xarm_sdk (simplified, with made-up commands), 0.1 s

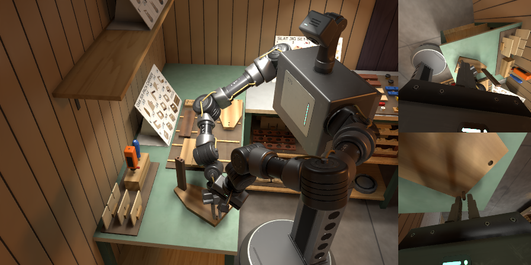R 464 73 48, 6 37 -93, -99 13 -1, 14. L 499 223 310, 20 -23 -95, 63 -72 31, 0. Base. Camera 745 920 1264, -19 -74 -65, -96 27 -3
right.set_servo_cartesian([464.0, 73.1, 47.8, -179.5, 21.7, -97.3])
right.set_gripper_position(109)
left.set_servo_cartesian([499.3, 222.9, 309.8, 162.1, 0.2, 41.2])
left.set_gripper_position(0)
base.move(0.0, 0.0, 0.0)

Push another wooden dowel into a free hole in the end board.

right.set_servo_cartesian([464.5, 76.0, 60.8, -179.4, 21.7, -97.3])
right.set_gripper_position(163)
left.set_servo_cartesian([499.2, 223.2, 309.8, 162.1, 0.2, 41.2])
